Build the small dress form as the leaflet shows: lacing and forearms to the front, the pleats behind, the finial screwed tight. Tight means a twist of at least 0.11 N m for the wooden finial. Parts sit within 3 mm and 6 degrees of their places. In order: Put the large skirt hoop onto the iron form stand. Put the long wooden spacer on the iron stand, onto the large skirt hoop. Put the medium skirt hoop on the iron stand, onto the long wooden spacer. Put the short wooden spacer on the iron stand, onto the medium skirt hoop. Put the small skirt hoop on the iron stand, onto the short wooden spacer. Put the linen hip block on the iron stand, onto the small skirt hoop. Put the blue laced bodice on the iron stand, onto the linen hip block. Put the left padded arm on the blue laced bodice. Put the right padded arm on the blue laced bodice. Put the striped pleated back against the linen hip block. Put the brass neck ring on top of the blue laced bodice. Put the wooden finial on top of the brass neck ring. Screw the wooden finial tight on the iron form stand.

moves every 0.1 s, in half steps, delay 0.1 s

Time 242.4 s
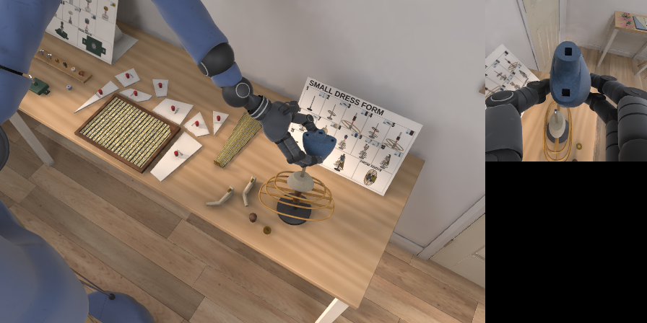C558 R548726400578557475470499405043t500469676i515538677m485531678e424591465

R493502505502502502500
R488508513501502504500
R486510518501502504500
R484512516501502504500
R486512514
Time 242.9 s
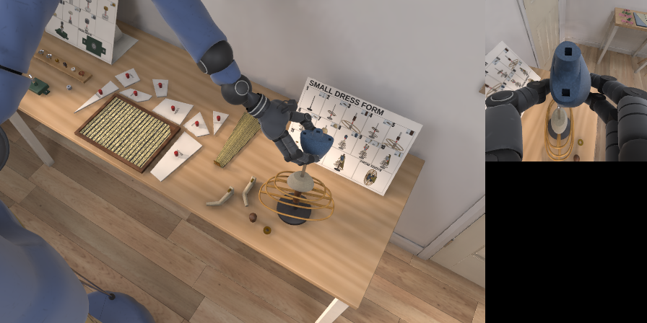C558 R546727402577559474469499405043t500469676i515538677m485531678e423590464

R491512509502500502500
R496510503
R498508500
hold
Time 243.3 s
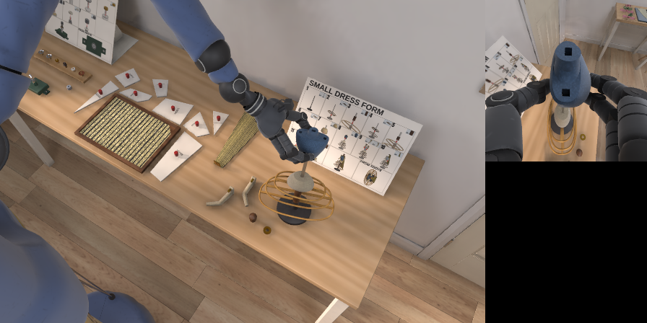C558 R544730405576560474468500405043t500469676i515538677m485531678e423590464

R501500496
hold
R499498496
hold
hold
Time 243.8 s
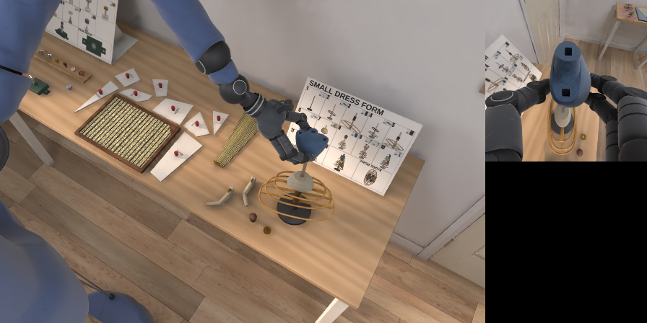C558 R544731405576560474468500405043t500469676i515538677m485531678e424590465

R501498496
R501502496
R500506498
R498508498
R498508498
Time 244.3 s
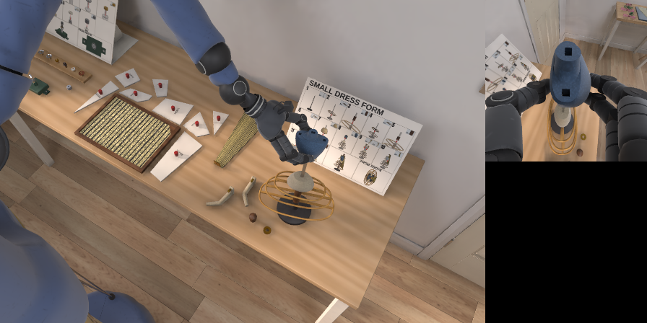C558 R544732405576560474468500405043t500469676i515538677m485531678e424591465

R499508496
R500508498
R500508498
R499508496
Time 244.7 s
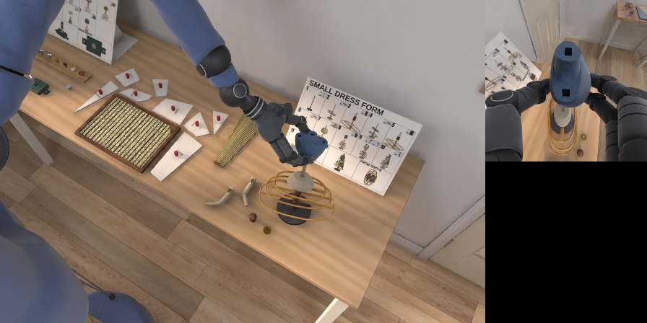C558 R544735405576560474468500405043t500469676i515538677m485531678e426592465

R499508496
R499506496
R501506496
R501508496
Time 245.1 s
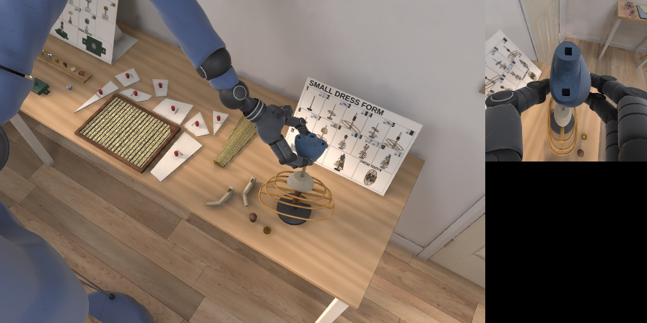C558 R544737405576560474468500405043t500469676i515538677m485531678e427594465

R501508496
R498504498
hold
hold
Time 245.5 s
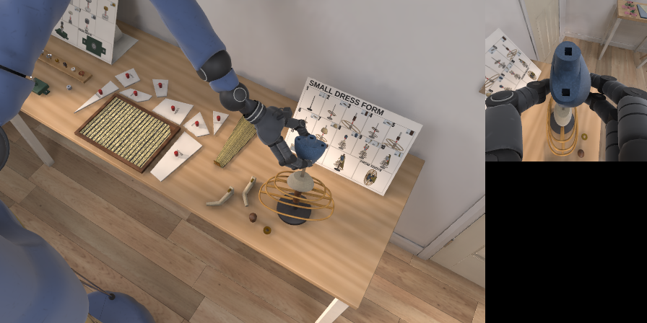C558 R544739405576560474468500405043t500469676i515538677m485531678e428595465

R501498496
hold
R501508496
R499526496
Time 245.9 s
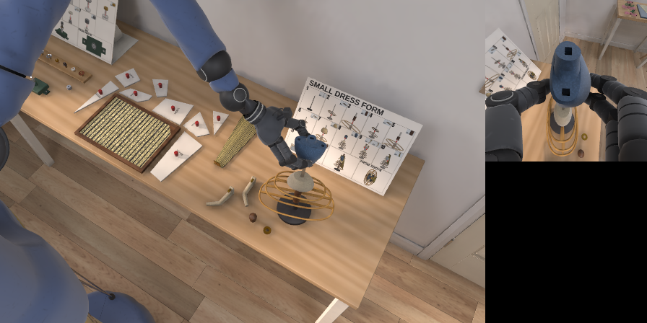C558 R544739405576560474468500405043t500469676i515538677m485531678e428596465

R500546498
R501558496
R501558496
R499554496
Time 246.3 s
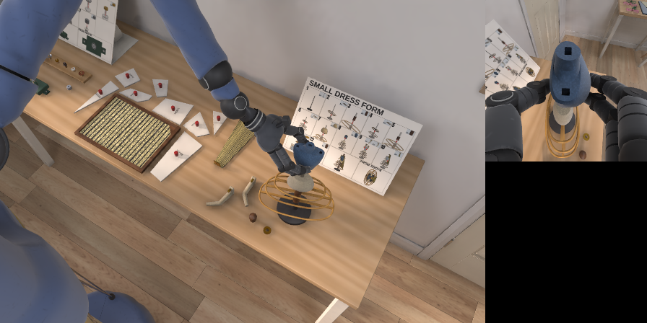C558 R544749405576560474468500405043t500469676i515538677m485530678e433601466

R498548498
R498542498
R499536496
R498528498
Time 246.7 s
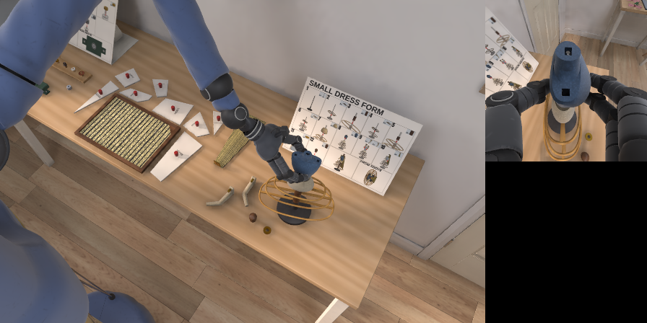C558 R544759405576560474468500405043t500469676i515538677m485530678e439610466

R500524498
R501518496
R498510498
hold
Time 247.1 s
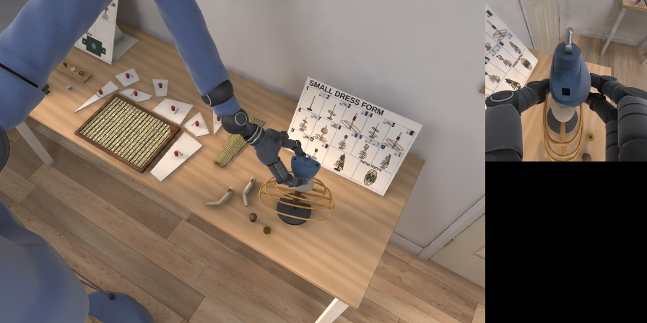C558 R544764405576560474468500405043t500469676i515538677m485530678e442614465

hold
hold
R500498498
hold
hold
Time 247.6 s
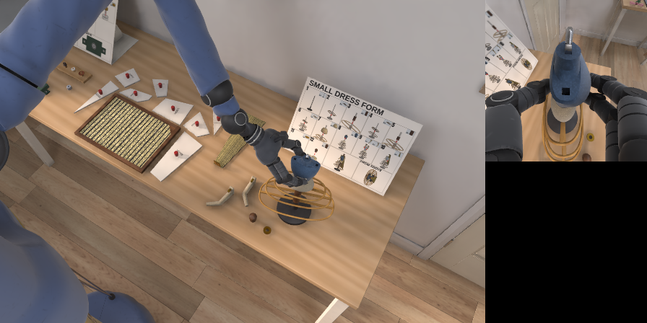C558 R544764405576560474468500405043t500469676i515538677m485530678e442614465

hold
Rt500511497i500493498m500490497
Rt500504499i500497499m500496499
Rt500499500i500501500m500501500
Rt500498500i500502500m500502500
Rt500497500i500503500m500503500
Rt500496500i500504500m500504500
Rt500487500i500510501m500512500
Rt500481500i500518501m500519500
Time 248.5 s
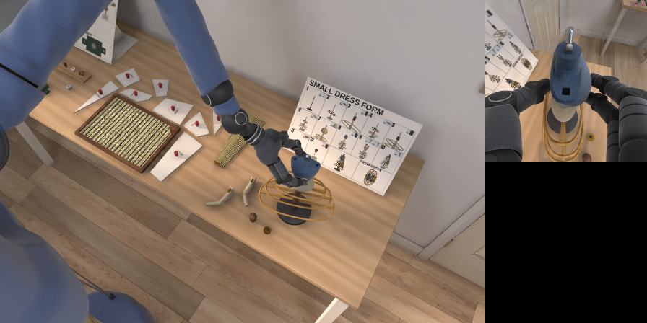C558 R544764405576560474468500405050t500466677i515541677m485534678e442614465

Rt500480500i500517501m500519500
Ri500510500
Ri500501500
Ri500497500
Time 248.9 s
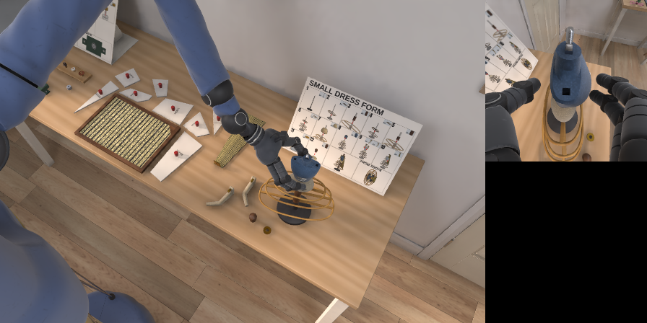C558 R544764405576560474468500405088t500445677i515559679m485553678e442614465

hold
hold
R498498498
R484496502
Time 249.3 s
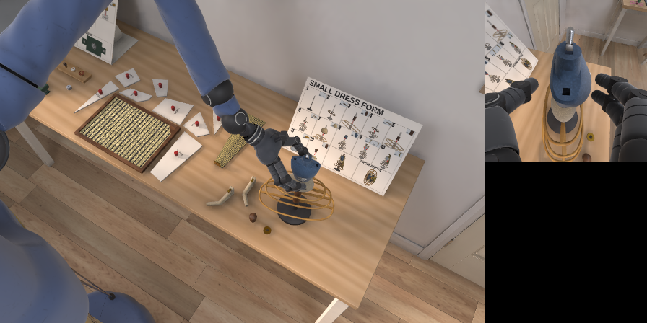C558 R544764405576560474468500405090t500443677i515556679m485555678e442614465

R465492508
R439482518
R420472524
R418474526501510504500
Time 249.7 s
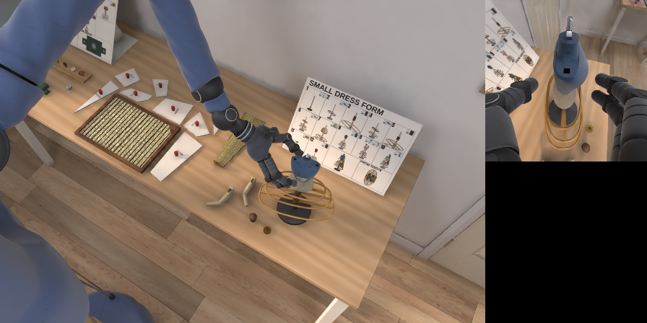C558 R535762408576560475468500405090t500443677i515556679m485555678e440611466

R432480524501522508500
R461492519503530510500
R486504512503536510500
R499516510504540513500
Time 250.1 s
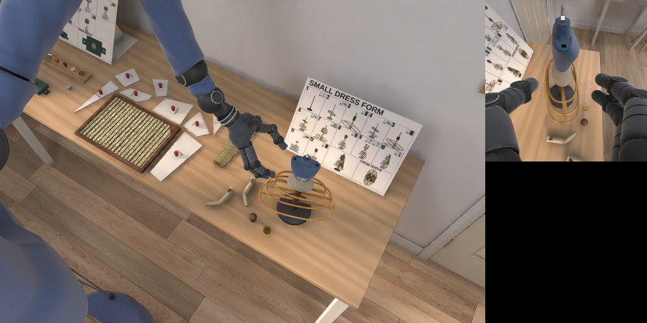C558 R523759413568565465454500411090t500443677i515556679m485555678e433600465

R500522514504540513500
R498526518504538513500
R495532520504538513500
R495540524507538511500
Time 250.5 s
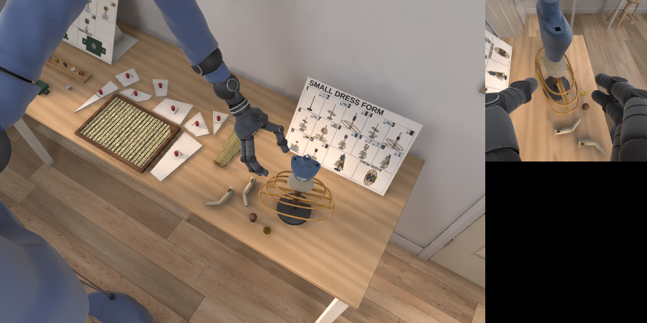C558 R522765416550571450431497427090t500443677i515556679m485555678e437600462

R495548526507538511500
R496554530504538513500
R496560534504538513500
R495564538506538513500
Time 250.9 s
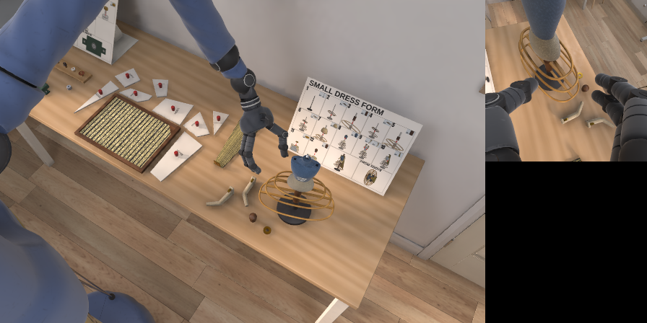C558 R520775422528576441414493449090t500443677i515556679m485555678e446606460

R495568540508536513500
R495570540506536513500
R493572539506536513500
R493572537506538513500
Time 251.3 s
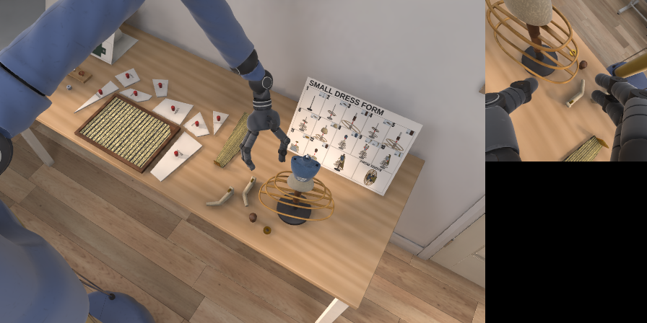C558 R518792432502580440404485476090t500443677i515556679m485555678e459623456

R493570537506536513500
R494564531504536513500
R493554525502536512500
R494544515500534512500
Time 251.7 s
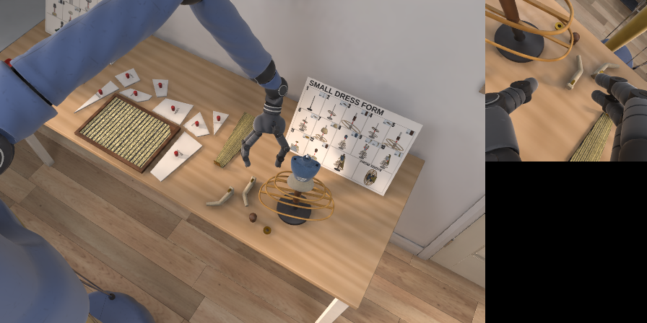C558 R516806440479580444403476502090t500443677i515556679m485555678e467640452

R495532507498530512500
R496520499499524510500
R496510498499518506500
R497502496499512504500
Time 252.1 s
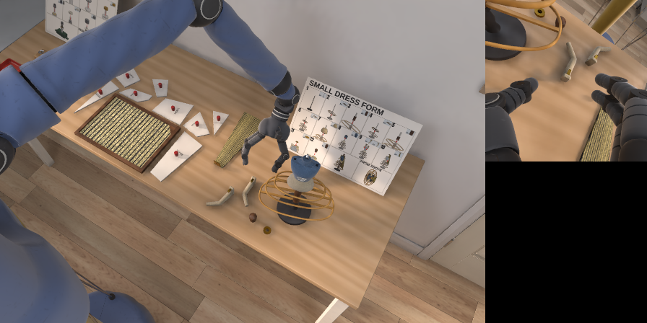C558 R515811441465577447406470518090t500443677i515556679m485555678e470649450

hold
hold
hold
hold
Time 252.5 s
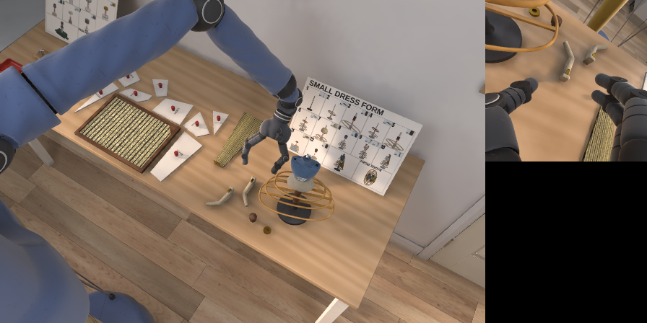C558 R515812441462577448407469521090t500443677i515556679m485555678e471651449

hold
hold
R496494499
hold
hold
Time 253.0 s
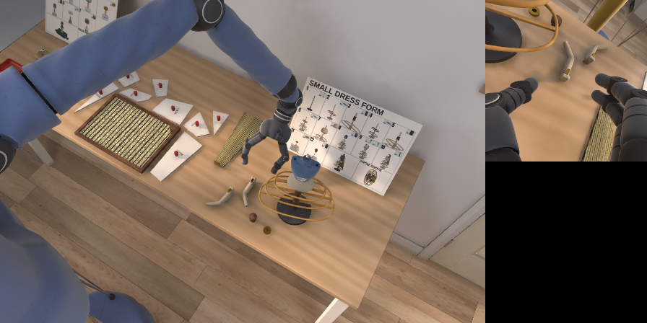C558 R515811441462577448407469521090t500443677i515556679m485555678e472651449

hold
Rt500519500i500514500m500482500
Rt500521501m500483501
Rt500521500i500513499m500484500
Rt500519500m500485500
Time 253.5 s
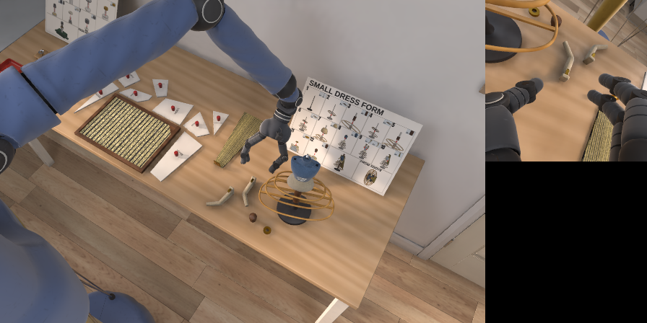C558 R515811441462577448407469521076t500456677i515565679m485544679e472651449

Rt500516499m500485499
hold
hold
hold
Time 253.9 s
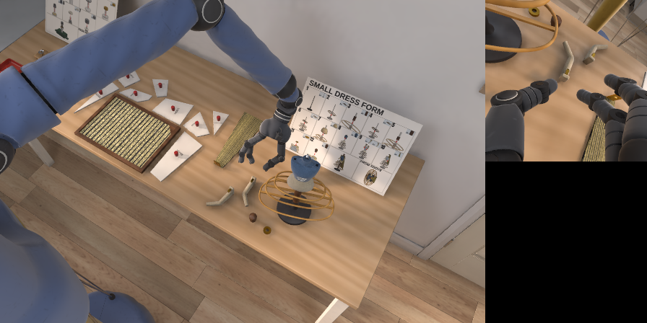C558 R515811441462577448407469521049t500477677i515571678m485526678e472651449

hold
R493508491
R490520481
R487528474498500498500
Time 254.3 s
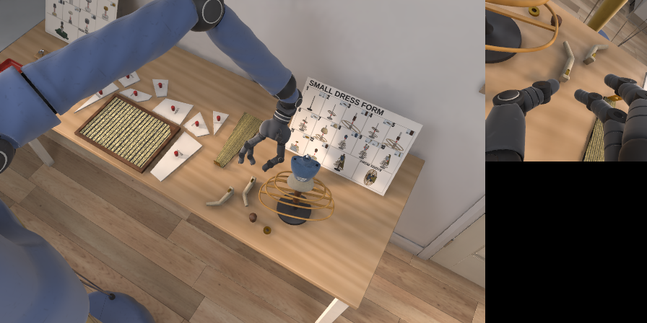C558 R515813440462577448407469521048t500478676i515571678m485525678e472651449

R487528476498502498500
R485528478
R484524480
R486518482
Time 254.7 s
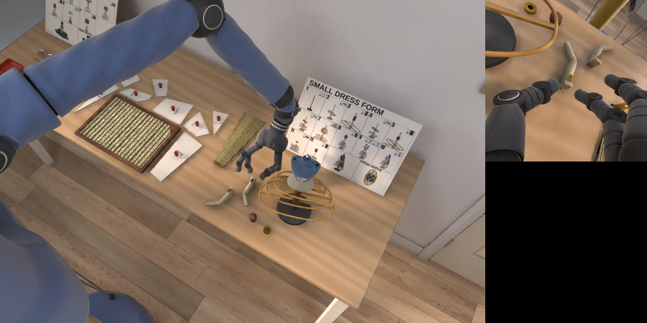C558 R512819435462576447407470522048t500478676i515571678m485525678e472656449

R490514487
R491510489
R491508491
hold
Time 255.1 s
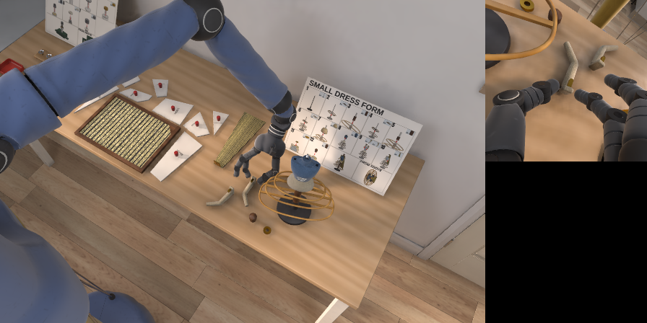C558 R511823433462576447407470522048t500478676i515571678m485525678e471658449

hold
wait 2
Rt500506500m500489500
hold
Rm500489500
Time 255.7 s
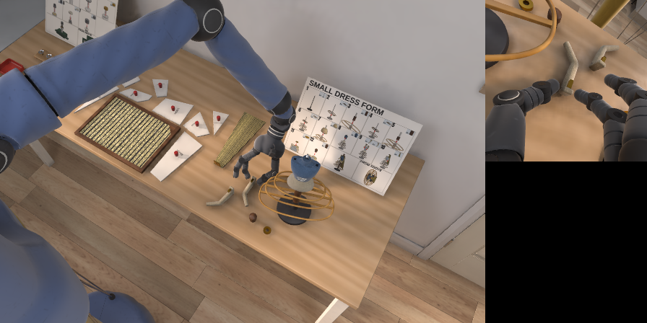C558 R510823432462576448407470522046t500479676i515571678m485523678e471659449

Rt500503500m500493499
Rt500504500m500489498
Rt500506499m500486497
Rt500508498m500485496
Rt500510497m500483494
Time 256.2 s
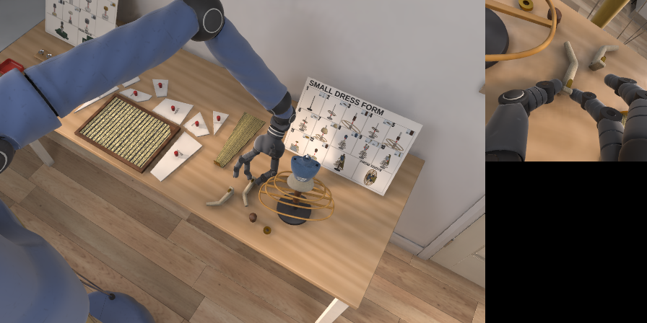C558 R510823432462576448407470522039t500482678i515571678m485516680e471659449

Rt500511496m500482492
Rt500512495
hold
hold
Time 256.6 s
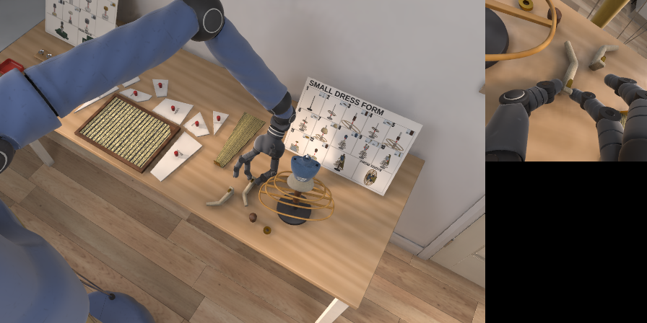C558 R510823432462576448407470522038t500483677i515571678m485515680e471659449

R501478504
R505456511502500498500
R510430517507506495500
R512414518513514494500
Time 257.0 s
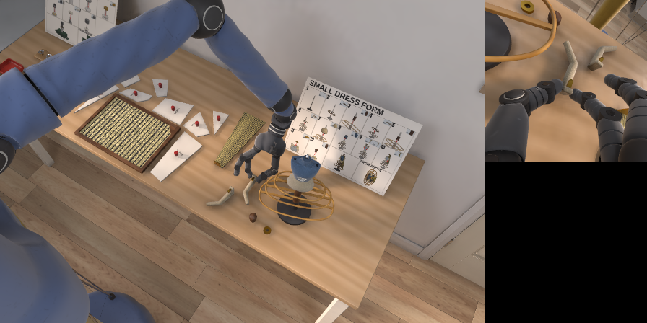C558 R511820433463577448407470522037t500484677i515571678m485516680e472655449

R514406516518520488500
R511410509520526484500
R507416505520528482500
R510420501521528480500
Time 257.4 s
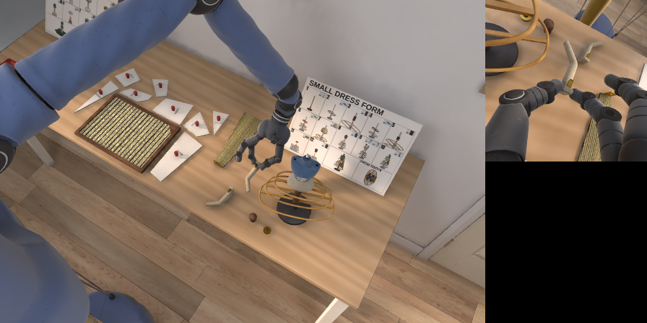C558 R514803437464585462408475531037t500484677i515571678m485516680e473633444

R510424499519528478500
R510428499517526476500
R514430500517526476500
R517432496515526476500
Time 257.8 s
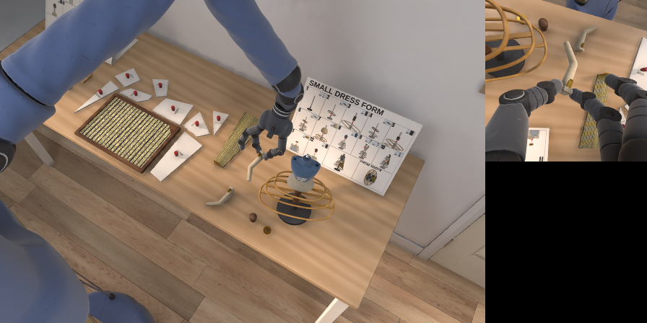C558 R517788438473594480413484546037t500484677i515571678m485516680e472610435

R521432495516526474500
R523434495514526474500
R529434494514526474500
R533436492512524473500
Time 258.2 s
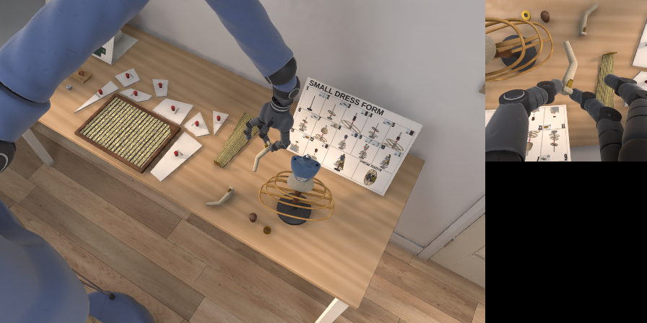C558 R522774438489599494421494561037t500484677i515571678m485516680e469593426

R539438491510524471500
R542440489510524471500
R548442488510524469500
R550444484508524469500
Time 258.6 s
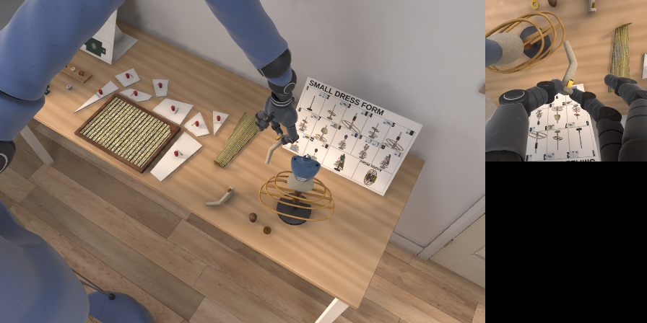C558 R530762436508600502433504574037t500484677i515571678m485516680e465580419

R553446483506522469500
R557450481504522468500
R558454475502524468500
R554458469502524466500
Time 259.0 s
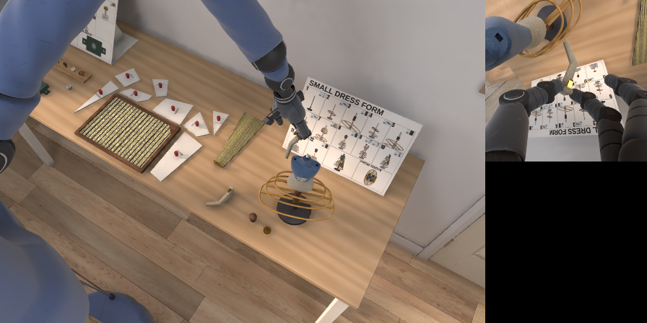C558 R544750432533594503450514586037t500484677i515571678m485516680e459572418

R549462462500522466500
R546464456498522466500
R535472450498524467500
R528478443498524467500
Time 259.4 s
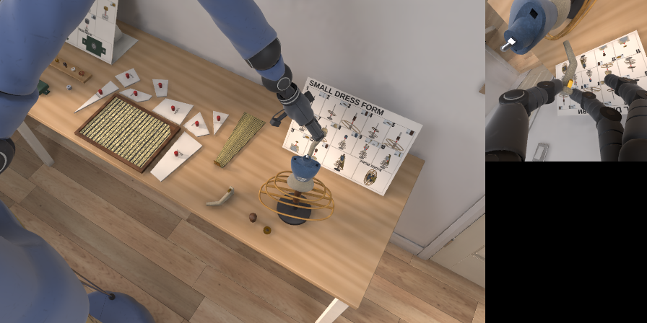C558 R554744425552586498467522592037t500484677i515571678m485516680e457572420

R514486435496524467500
R503490430496524467500
R490494434496522471500
R484498437497520475500
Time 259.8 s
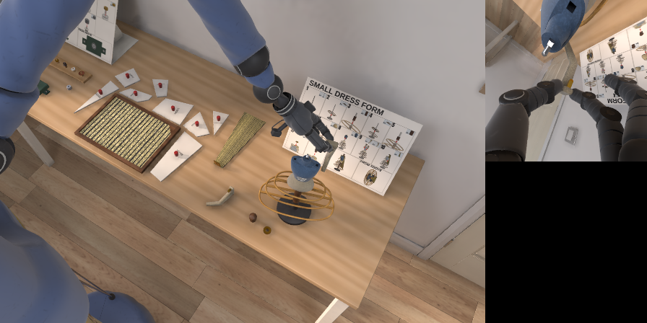C558 R559740412568572486489529595037t500484677i515571678m485516680e456575426

R485498448497516479500
R487498462498510484500
R491500479
R495498489499502496500
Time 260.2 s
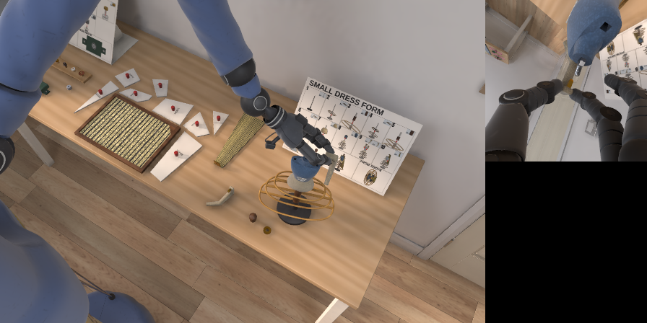C558 R556740402575562477504530595037t500484677i515571678m485516680e456581432

hold
hold
R498498500
hold
R498500500
